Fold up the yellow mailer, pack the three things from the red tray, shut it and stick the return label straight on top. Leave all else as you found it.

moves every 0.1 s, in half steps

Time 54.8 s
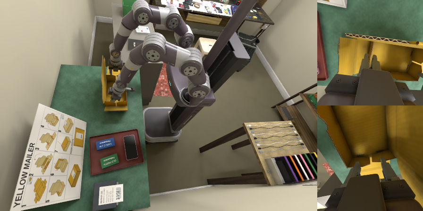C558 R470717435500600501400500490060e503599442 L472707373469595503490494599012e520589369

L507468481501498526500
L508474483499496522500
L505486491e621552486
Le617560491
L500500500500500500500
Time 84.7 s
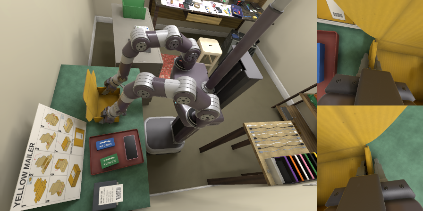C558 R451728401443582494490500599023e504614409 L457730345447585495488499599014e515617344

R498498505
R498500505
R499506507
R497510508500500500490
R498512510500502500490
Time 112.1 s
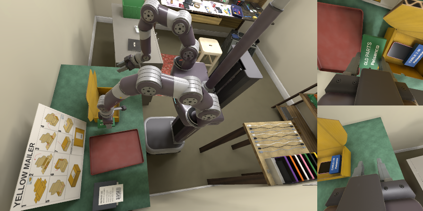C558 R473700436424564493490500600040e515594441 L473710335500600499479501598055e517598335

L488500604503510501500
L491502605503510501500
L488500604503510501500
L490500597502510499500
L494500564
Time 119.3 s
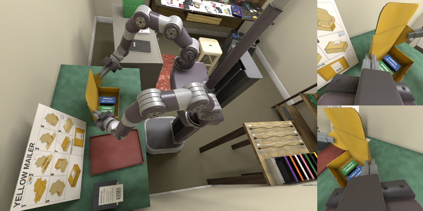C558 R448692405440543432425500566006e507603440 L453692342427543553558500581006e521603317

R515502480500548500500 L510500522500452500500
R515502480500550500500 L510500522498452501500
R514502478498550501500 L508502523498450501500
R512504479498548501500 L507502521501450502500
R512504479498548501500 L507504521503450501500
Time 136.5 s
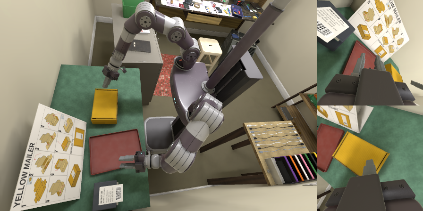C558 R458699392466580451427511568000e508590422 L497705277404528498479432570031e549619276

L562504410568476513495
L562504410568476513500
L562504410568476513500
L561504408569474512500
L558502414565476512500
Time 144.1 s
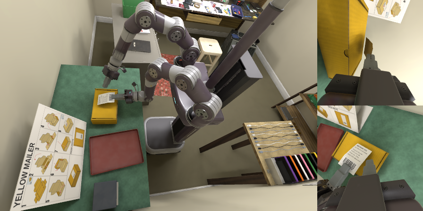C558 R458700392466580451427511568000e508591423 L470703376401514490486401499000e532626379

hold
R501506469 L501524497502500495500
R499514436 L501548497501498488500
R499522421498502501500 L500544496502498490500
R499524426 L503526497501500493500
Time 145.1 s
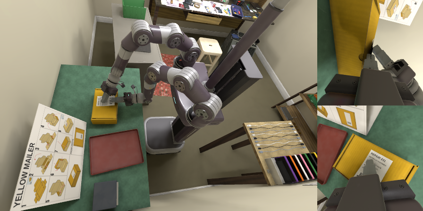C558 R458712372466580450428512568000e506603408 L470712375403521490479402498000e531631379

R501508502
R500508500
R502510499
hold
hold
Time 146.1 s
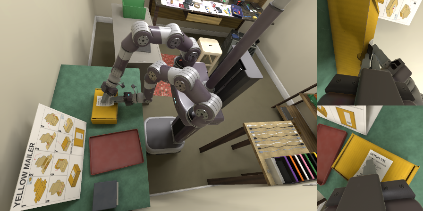C558 R458713372465579450428511568000e506604408 L470711376403521490480402497009e531631379

L520498500
L536496501
L557490505
R503502501 L569484501499500498515
R498494501 L556480468500500491500
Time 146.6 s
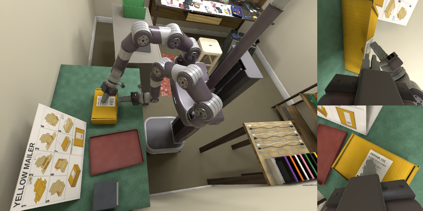C558 R458713372465579450428512568000e506604408 L481710376403521490479402498009e537628383

R491486500e502496499 L534478430501500482531e475450470
R472486495 L523478406503500477500
R457494493 L521478402503498477540
R468504497 L522478404503498477540
R488508499 L522478404503498477540
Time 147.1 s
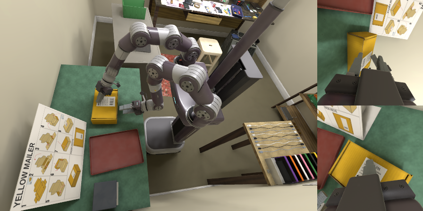C558 R450713371466580450428512568000e504606408 L488704352410542491458409496054e529614369

R500508500 L523476406503500477526
R504504498 L523478410502500479500
R511494499 L515486442500500487500
R522486501
R548484504
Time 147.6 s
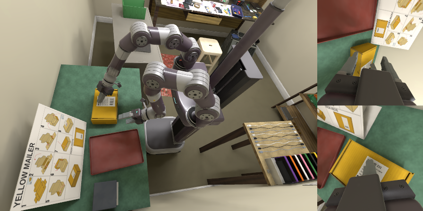C558 R453712371465580450428511568000e505605408 L492700338416553492447415494070e523603347

R575488510
R591498511
R587506508 L502498499
R557512505
R525512502
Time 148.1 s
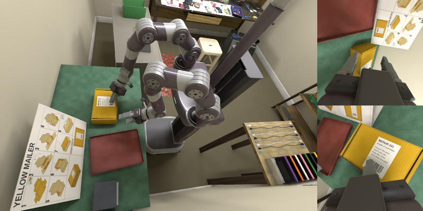C558 R471712373465580450428511569000e510600407 L492700338416553491447415494070e523603347

R506512499
R503510501
R504506500
hold
hold
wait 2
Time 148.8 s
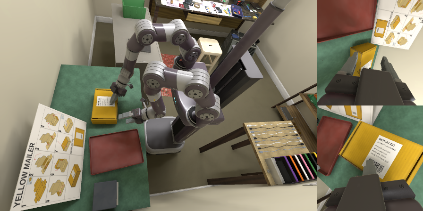C558 R471714373465579450428511568000e510601407 L492700338416553491447415495070e523603347

hold
L501498502
hold
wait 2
R506468513501500497510
R507436530501500497528
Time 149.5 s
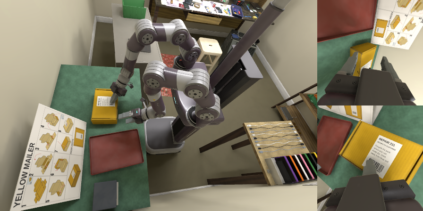C558 R471713373465580450428511568000e511599408 L492700338416553491447415495070e523603348

R507428554
R510442575500498500520 L503498501
R511452587
R512454589500500500521
R511454587
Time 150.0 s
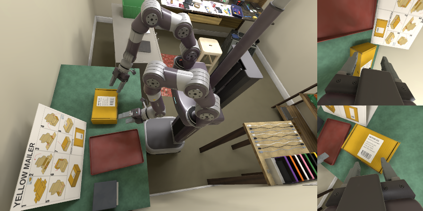C558 R474697392466580450428512568069e515585422 L492700338416553491447415495070e523603348

R511456583
R510470555
R505486524
hold
hold
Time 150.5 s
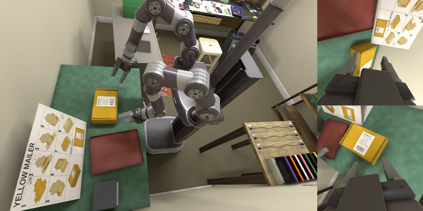C558 R475691404466580450428512568069e518579431 L492700338416553491447415495070e523603348

hold
hold
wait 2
R503498497
hold
hold
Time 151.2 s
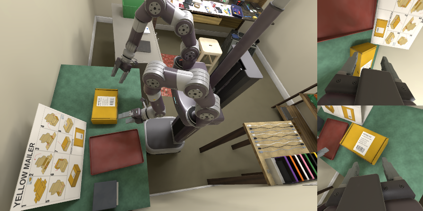C558 R475691404466580450428512568069e518579431 L492700338416553491447415495070e523603348

hold
hold
hold
hold
hold
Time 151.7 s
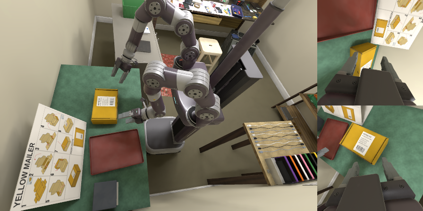C558 R475691404466580450428512568069e518579431 L492700338416553491447415495070e523603348

hold
hold
hold
hold
hold
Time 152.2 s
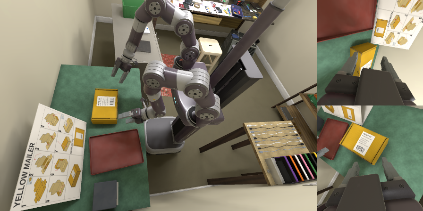C558 R475691404466580450428512568069e518579431 L492700338416553491447415495070e523603348

done
